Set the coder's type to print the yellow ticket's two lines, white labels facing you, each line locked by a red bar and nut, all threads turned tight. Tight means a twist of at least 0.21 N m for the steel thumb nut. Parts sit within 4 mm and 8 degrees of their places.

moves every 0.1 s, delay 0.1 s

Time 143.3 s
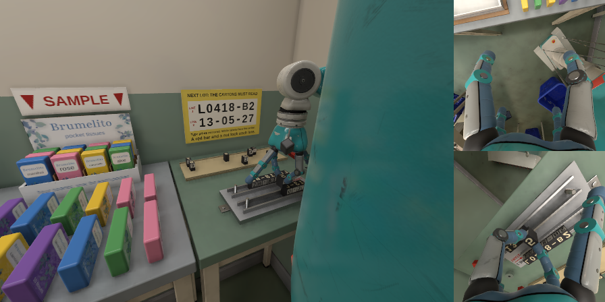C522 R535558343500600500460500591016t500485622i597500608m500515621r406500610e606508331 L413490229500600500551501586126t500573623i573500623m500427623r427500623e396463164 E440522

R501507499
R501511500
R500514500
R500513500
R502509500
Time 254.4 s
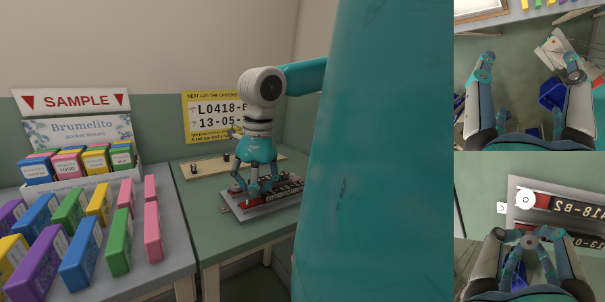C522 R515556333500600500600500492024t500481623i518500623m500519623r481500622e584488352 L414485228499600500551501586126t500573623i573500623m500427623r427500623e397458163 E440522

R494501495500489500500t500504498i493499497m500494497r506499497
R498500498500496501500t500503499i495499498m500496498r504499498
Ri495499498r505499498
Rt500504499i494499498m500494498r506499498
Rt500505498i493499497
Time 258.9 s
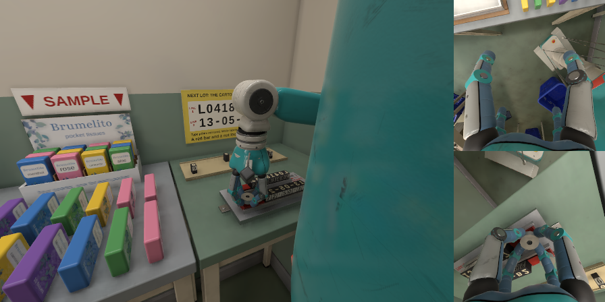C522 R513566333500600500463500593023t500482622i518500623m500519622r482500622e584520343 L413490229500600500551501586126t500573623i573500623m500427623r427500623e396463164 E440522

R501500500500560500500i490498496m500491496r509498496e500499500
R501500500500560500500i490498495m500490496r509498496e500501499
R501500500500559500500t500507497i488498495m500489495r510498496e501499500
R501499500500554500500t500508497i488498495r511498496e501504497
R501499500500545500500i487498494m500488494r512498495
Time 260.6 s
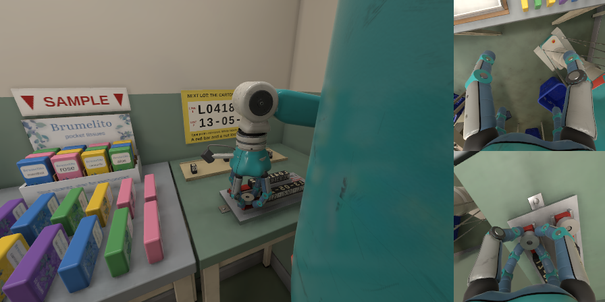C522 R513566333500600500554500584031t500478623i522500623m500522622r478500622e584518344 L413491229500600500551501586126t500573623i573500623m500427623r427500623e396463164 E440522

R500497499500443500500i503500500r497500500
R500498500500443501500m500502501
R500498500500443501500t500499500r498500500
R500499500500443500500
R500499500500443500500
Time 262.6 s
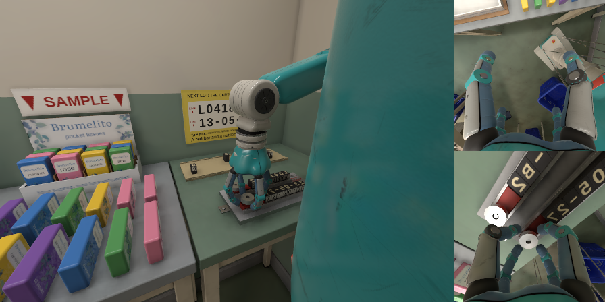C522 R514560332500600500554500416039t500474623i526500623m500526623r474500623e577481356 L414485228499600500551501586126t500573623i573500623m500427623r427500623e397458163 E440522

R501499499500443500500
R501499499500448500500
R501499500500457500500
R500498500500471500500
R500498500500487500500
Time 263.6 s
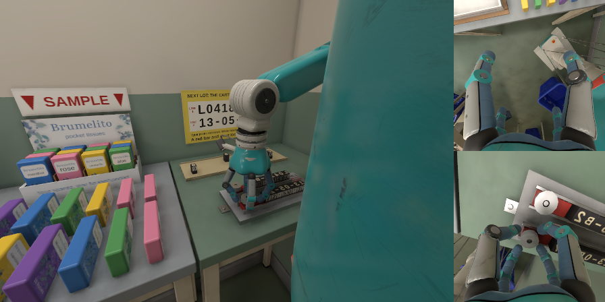C522 R514560332500600500600500498037t500475623i525500623m500525623r474500623e576479356 L414485228500600500551501586126t500573623i573500623m500427623r427500623e397458163 E440522

R500499500500512500500t500504500i495500500m500494500r504500500
R501499499500523500500t500504500i495500500m500495500r504500500
R501499499500536500500t500504500i496500500r504500500e504505499
R501499499500547500500t500503499i495500498m500494497r505500498
R501499499500553500500t500510495i485500492m500483491r514500493
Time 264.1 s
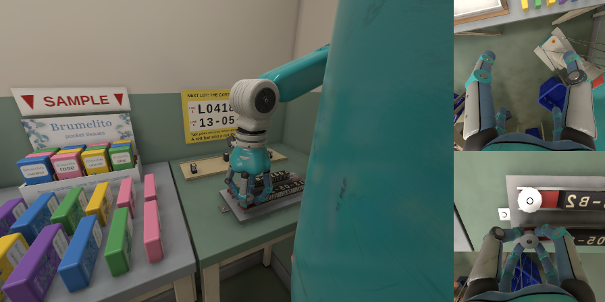C522 R513566333500600500585500448026t500480623i520500623m500519624r480500623e576485357 L413490229500600500551501586126t500573623i573500623m500427623r427500623e396463164 E440522

R501499499500556500500t500515492i477500487m500476486r521500488
R500498500500556500500t500514493i480500489m500480489r518500490
R500498500500556500500t500514493m500480489r518500491
R501498500500556500500i480500489m500479488r519500490
R501498500500556500500e505509497
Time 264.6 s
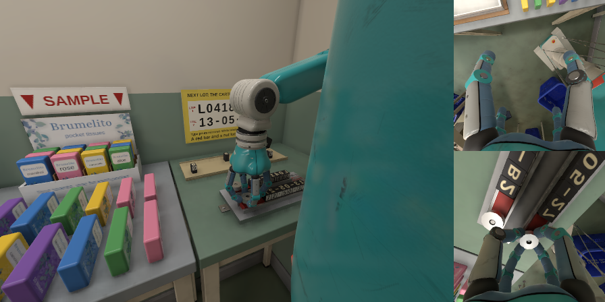C522 R513566333500600500498500400023t500481622i518500622m500517622r482500621e577488356 L413490229500600500551501586126t500573623i573500623m500427623r427500623e396463164 E440522

R501498500500556500500
R501498500500556500500
R501498500500556499500t500515492i479500488m500478487r520500489
R501498500500556499500t500517491i476500486m500475485r523500487
R501498499500556500500t500519489i474500484m500473483r525500485
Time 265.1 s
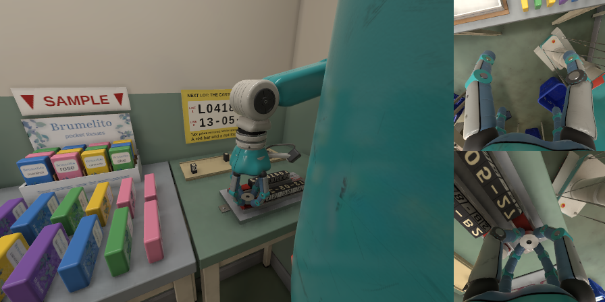C522 R513566333500600500412500452023t500482622i518500622m500517622r482500621e579494355 L413490229500600500551501586126t500573623i573500623m500427623r427500623e396463164 E440522

R502498499500556500500i473500482m500472481r526500483
R502498499500556500500t500517491i476500486m500475485r523500487
R501498499500556500500t500518490i475500484m500473483r524500485e506516494
R502498499500556500500t500519489i473500483m500472482r526500484
R502498499500556500500
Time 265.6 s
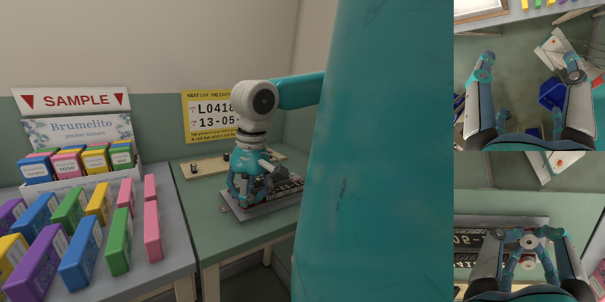C522 R513566333500600500415500553022t500482622i518500622m500517622r482500621e582501352 L413490229500600500551501586126t500573623i573500623m500427623r427500623e396463164 E440522

R501498499500556500500
R501498499500556500500
R501498499500556500500
R501498499500556500500
R501498499500556500500
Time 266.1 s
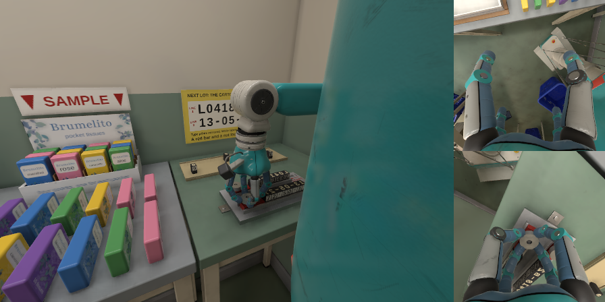C522 R513566333500600500503500600022t500482622i518500622m500517622r483500621e584511347 L413490229500600500551501586126t500573623i573500623m500427623r427500623e396463164 E440522

R501498499500556500500t500517490i476500485m500475484r522500487
R501498499500551500500t500519489i473500483m500472482r525500485
R501498499500542500500
R501498499500528500500r525500484
R501498499500513500500
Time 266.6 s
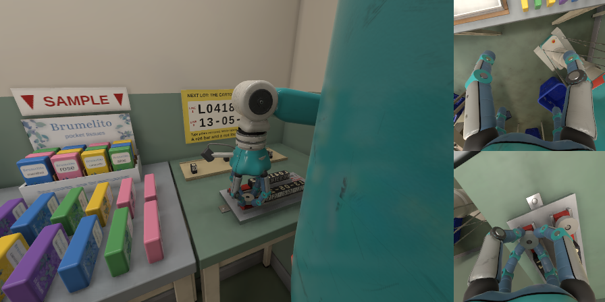C522 R513566333500600500576500565022t500482622i518500622m500517622r483500621e584521342 L413490229500600500551501586126t500573623i573500623m500427623r427500623e396463164 E440522

hold
hold
R501498499500498500500t500515492i479500488m500478487r519500489
R501498499500495500500t500505498i492500497m500492497r507500497
R501498499500484500500t500499500i501500500m500501500r499500500
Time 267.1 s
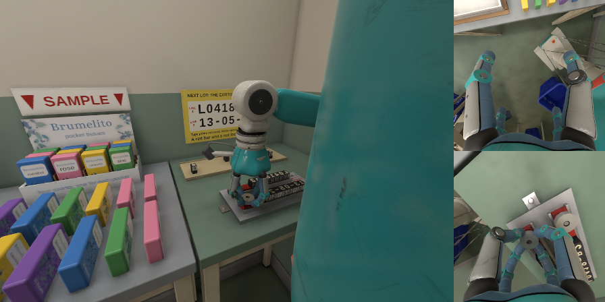C522 R513566333500600500577500564023t500481622i519500622m500517622r482500621e584521342 L413490229500600500551501586126t500573623i573500623m500427623r427500623e396463164 E440522

R501498499500471500500t500498500i502500500m500502500r498500500
R500498499500457501500t500497500i502500500m500503500r497500500
R500498499500448501500t500497500i503500500m500503500r496500500
R500499500500444500500m500503500
R500499500500444500500i502500499
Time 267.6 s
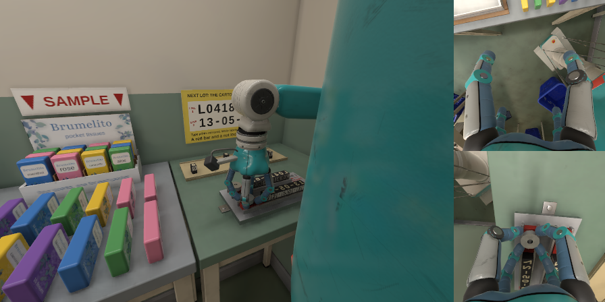C522 R513566333500600500507500600032t500477622i523500623m500522623r478500622e584512347 L413490229499600500551501586126t500573623i573500623m500427623r427500623e396463164 E440522

R500498500500444500500m500503500
R501498500500443500500t500498500i502500500m500503500r498500501
R500499500500443500500i502500501r497500501
R500499499500443500500i502500501m500502500
R500499499500444500500t500498501r498500501
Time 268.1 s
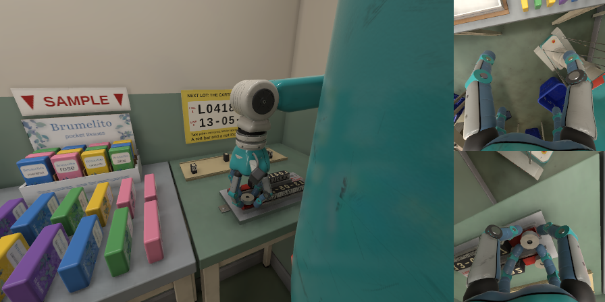C522 R513566333500600501416500554037t500475622i525500623m500525623r475500622e582501352 L413490229499600500551501586126t500573623i573500623m500427623r427500623e396463164 E440522

R501499500500444500500
R501498500500443500500
R500498500500443500500
R500499500500444500500
R500499500500444500500
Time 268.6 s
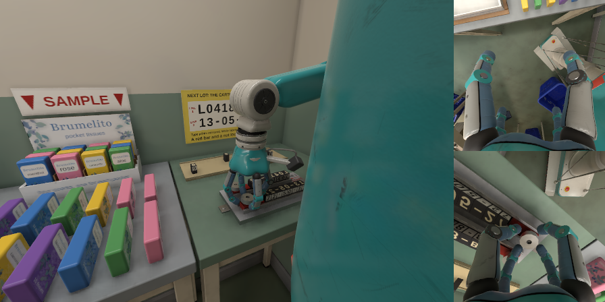C522 R513566333500600501411501454039t500473623i526500623m500526623r474500623e579493355 L413490229500600500551501586126t500573623i573500623m500427623r427500623e396463164 E440522

R501499499500443500500
R501499499500443500500
R500499499500444500500
R500498500500444500500
R500498500500443500500
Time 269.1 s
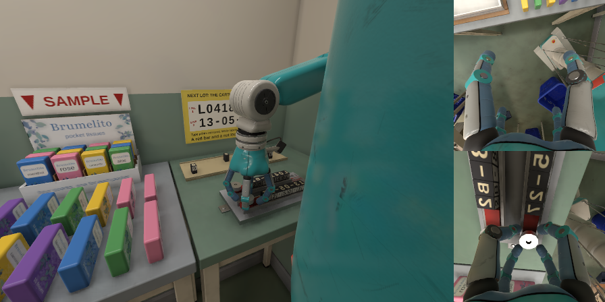C522 R513566333500600500497500400039t500473623i526500623m500526623r474500623e577488356 L413490229500600500551501586126t500573623i573500623m500427623r427500623e396463164 E440522

R501499500500443500500
R501499500500444500500
R501499500500444500500
R500499499500443500500
R500499499500445500500
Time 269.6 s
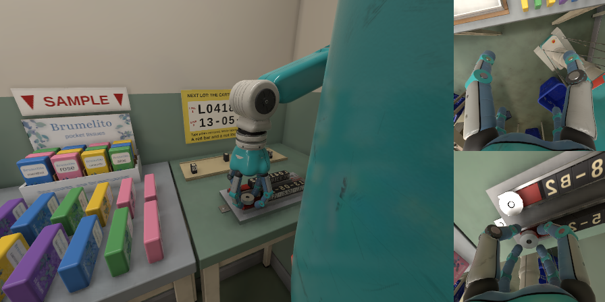C522 R513566333500600500586500449039t500473623i526500623m500526623r474500623e575485357 L413490229500600500551501586126t500573623i573500623m500427623r427500623e396463164 E440522

R500498500500453500500
R501498500500464500500
R501499500500479500500
hold
hold
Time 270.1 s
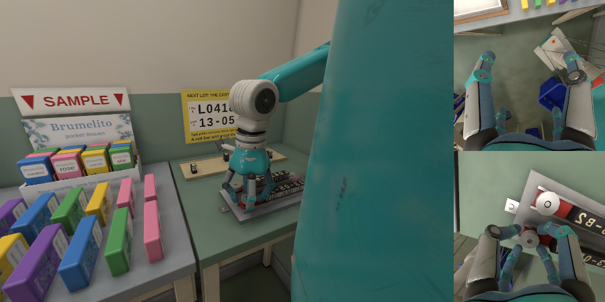C522 R513566333501600500600499502039t500473623i526500623m500526623r474500623e575484358 L413490229500600500551501586126t500573623i573500623m500427623r427500623e396463164 E440522

hold
R501499500500503500500t500505500i496500500m500496500r505500500
R501499500500507500500
R500499500500518501500t500506500i496500500m500496500r505500500
R500499499500530501500t500505500i496500500m500496500r505500500e502506498
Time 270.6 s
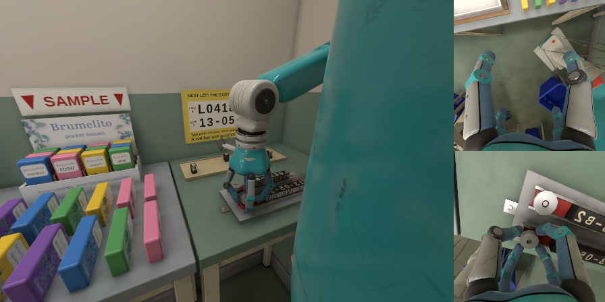C522 R513566333500600500599500488031t500478623i522500623m500523623r478500623e575484357 L413490229500600500551501586126t500573623i573500623m500427623r427500623e396463164 E440522

R500498499500542500500i496500500m500496500
R501499500500551499500t500504498i494500498m500494498r506500497
R501499500500555500500t500511494i485500493m500486493r515500492
R501499499500556500500t500515492i480500489m500480489r521500488
R501498499500556500500t500513493i483500490m500483491r518500490
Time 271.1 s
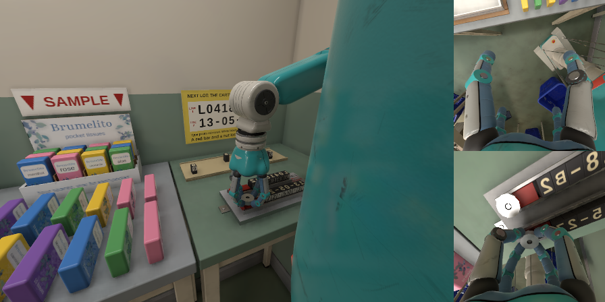C522 R514561332500600500550500413023t500482622i519500622m500518622r483500622e577482355 L414485228500600500551501586126t500573623i573500623m500427623r427500623e397458163 E440522

R501498499500556500500i482500490r518500490
R501498499500556500500t500515492i480500489m500481489r521500488
R501498499500557500500t500516491i479500488m500480488r522500487
R501498499500557500500i478500488m500479488r523500487
R501498499500556500500e505511497
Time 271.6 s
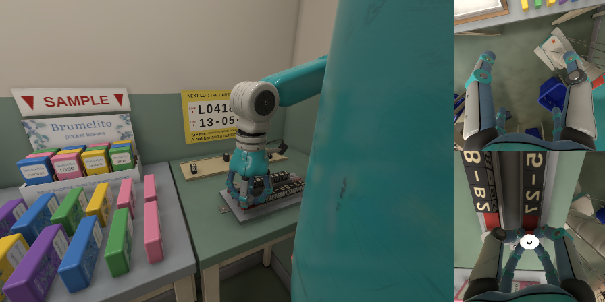C522 R514561332500600501449500414022t500482622i518500622m500518621r483500622e579486354 L414485228500600500551501586126t500573623i573500623m500427623r427500623e397458163 E440522

R501498499500556500500t500516491i478500487r523500486
R501497499500556500500
R501498499500556500500
R501498499500556500500t500517491i477500487m500478487
R501498499500556500500
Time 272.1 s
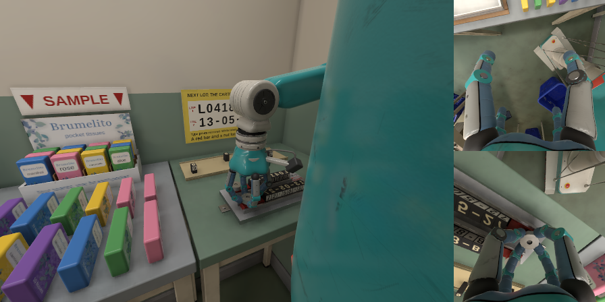C522 R513566333500600501400500501022t500483622i518500622m500518621r483500622e580497354 L413490229500600500551501586126t500573623i573500623m500427623r427500623e396463164 E440522

R501498499500556501500
R501498499500557501500
R501498499500557500500e505519492
R500498499499556500500
R500498499500556500500
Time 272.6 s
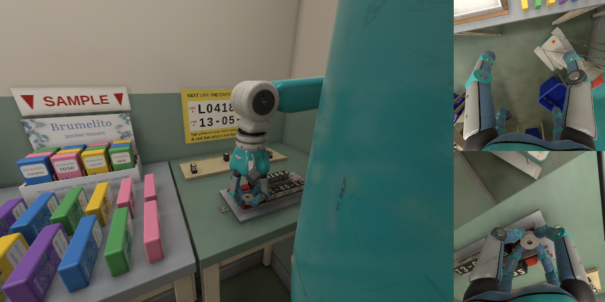C522 R513566333500600500452500588022t500483622i518500622m500518621r483500622e583506350 L413490229500600500551501586126t500573623i573500623m500427623r427500623e396463164 E440522

R501498499500557500500t500516491i478500487m499479488r522500487
R501498499500556500500
R501498499500556500500
R501498500500555500500
R501498500500547500500
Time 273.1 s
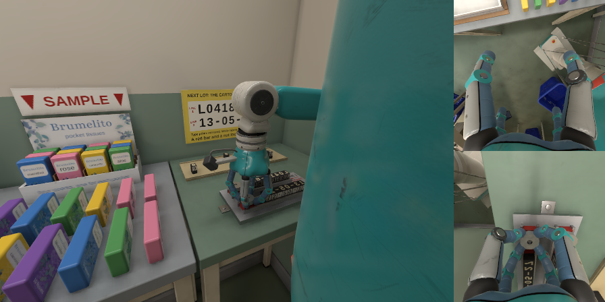C522 R513566333500600500552500586022t500483622i518500622m500518621r483500622e585517344 L413490229500600500551501586126t500573623i573500623m500427623r427500623e396463164 E440522

R501498500501536500500
R501498500501521500500
hold
hold
hold
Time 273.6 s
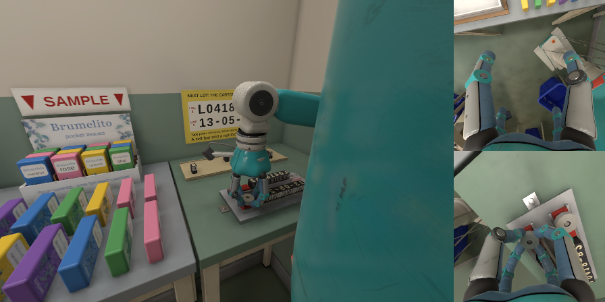C522 R513566333500600500578500563022t500482622i518500622m500518621r483500622e585521342 L413490229500600500551501586126t500573623i573500623m500427623r427500623e396463164 E440522

R501497500500498500500t500508496i488500494m500489495r512500494
R501497500500495500500t500499500i499500500m500499500r501500500
R501498500500484500500t500499500i501500500m500501500r499500500
R501498500500471500500t500498500i502500500m500503500r498500500
R500498500500458500500t500497500i503500500m500504500r497500500
R500498500500448500500i503500500r496500500
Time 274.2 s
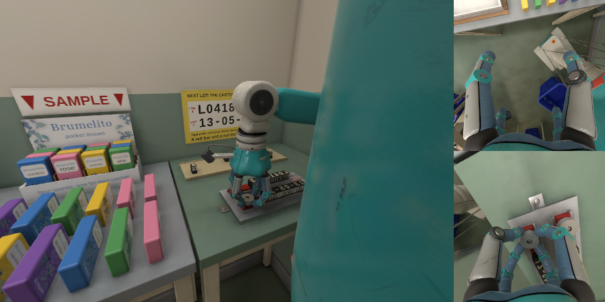C522 R513566333500600500555500584028t500479623i521500622m500520622r480500622e584516345 L413490229500600500551501586126t500573623i573500623m500427623r427500623e396463164 E440522

R500499499500444500500t500498500m500502500
R500499499500444500500t500498500m500501500r497500500
R500499500500444500500t500498500i502500500m500502500r497500500
R501499500500443500500t500498500m500503501
R501499500500443500500t500498500
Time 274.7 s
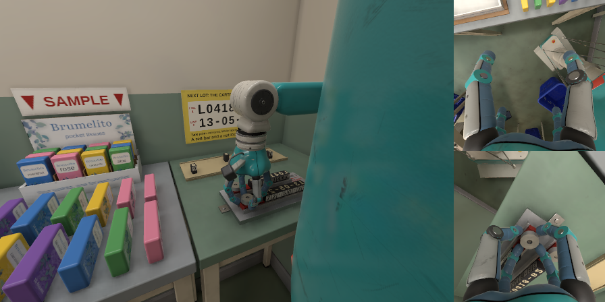C522 R513566333500600501455500589034t500476623i524500622m500523622r476500622e582505351 L413490229499600500551501586126t500573623i573500623m500427623r427500623e396463164 E440522

R500499499500444500500i502500501m500502501r498500501
R500498499499444500500
R500498499499444500500
R501499500500444500500
R501499500500443500500
